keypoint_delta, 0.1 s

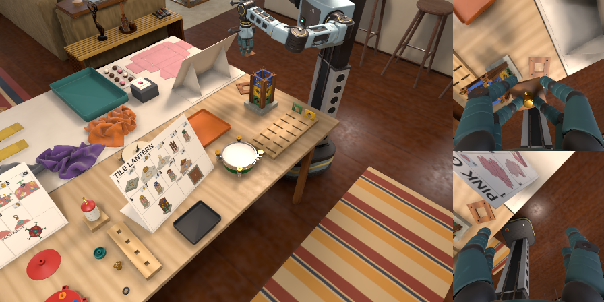R 102 855 1874, 0 100 0, -3 0 100, 112, tips 19 -66 131, 19 66 131, -19 66 131, -19 -66 131. L 91 866 1566, 0 100 0, -25 1 97, 33, tips 19 25 131, 19 -25 131, -19 -14 129, -19 14 129. Base. Camera 1157, -1 72 69, 100 1 0

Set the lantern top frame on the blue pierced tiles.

R503498498500501500500500500t500500501i500500500m500501500r500500500 L503499498501499496499500504t500500500i500500500m500516492r500484492 B487506550
